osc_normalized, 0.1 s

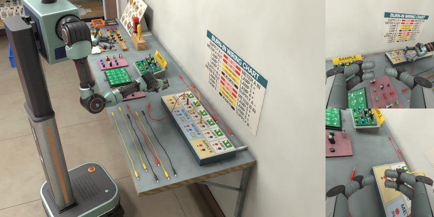R 534 -182 152, 60 45 -66, 79 -48 38, 18, tips 0 -19 129, 12 17 131, -12 17 131. L 423 148 323, 77 -54 -33, -57 -82 0, 18, tips 0 18 130, 12 -17 130, -12 -17 130. Base. Camera -381 -1540 1197, 46 67 -59, 82 -57 0

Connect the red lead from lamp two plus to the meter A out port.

[-0.028, 0.049, -0.014, -0.133, -0.093, 0.181, 0.70, 0.000, 0.000, 0.000, 0.000, 0.000, 0.000, 0.000, 0.000, 0.000, 0.000, 0.000, 0.000, 0.000, 0.000, 0.000, 0.71, 0.000, 0.000, 0.000, 0.000, 0.000, 0.000, 0.000, 0.000, 0.000, 0.000, 0.000, 0.000]
